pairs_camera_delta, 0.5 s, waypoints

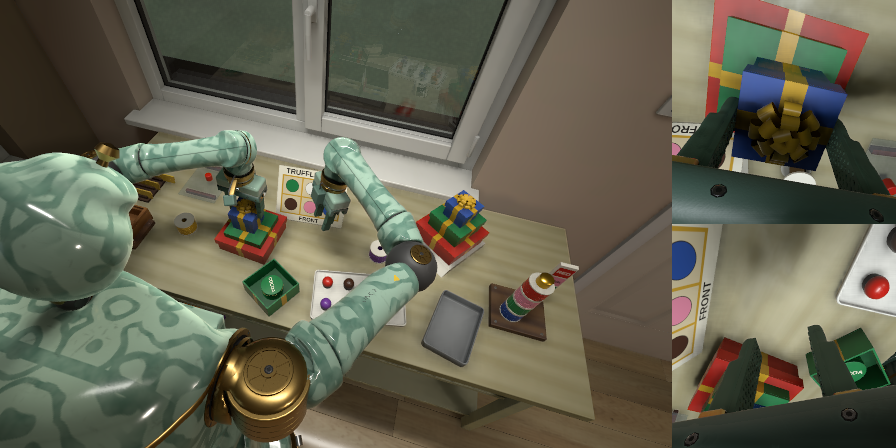R -36 -12 914, -24 66 71, 41 73 -54, 40. L -237 -40 928, -9 59 80, -94 -31 12, 70. Base. Camera 853, 6 -61 -79

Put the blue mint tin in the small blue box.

R: position x=+0 y=+0 z=-1 | L: position x=+0 y=+4 z=+3 rotation rx=-0.3 ry=+0.2 rz=-0.1 grip=-1 | base forward=+0 left=+0 turn_left=+0.0
